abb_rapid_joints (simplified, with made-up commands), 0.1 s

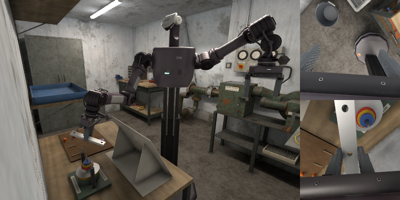R joints 27 15 11 78 -24 -106 100, 562 -419 1035, -2 -26 -97, 100 -6 0, 28. L joints 142 49 -141 89 -84 32 117, 501 376 1266, 0 0 -100, 0 -100 0, 110. Torso joints 901. Base. Camera 1223 -33 1410, -96 -11 -25, -12 99 0
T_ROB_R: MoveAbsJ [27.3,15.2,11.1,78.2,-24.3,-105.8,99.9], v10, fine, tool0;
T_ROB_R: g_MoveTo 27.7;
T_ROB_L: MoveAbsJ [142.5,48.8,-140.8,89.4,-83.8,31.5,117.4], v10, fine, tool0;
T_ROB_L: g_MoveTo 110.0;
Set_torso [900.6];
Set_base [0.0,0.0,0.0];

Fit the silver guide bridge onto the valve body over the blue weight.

T_ROB_R: MoveAbsJ [30.8,13.1,14.1,70.8,-14.2,-104.4,108.4], v300, fine, tool0;
T_ROB_R: g_MoveTo 0.0;
T_ROB_L: MoveAbsJ [142.6,48.9,-140.8,89.5,-83.9,31.5,117.4], v10, fine, tool0;
Set_base [-0.2,0.0,0.0];
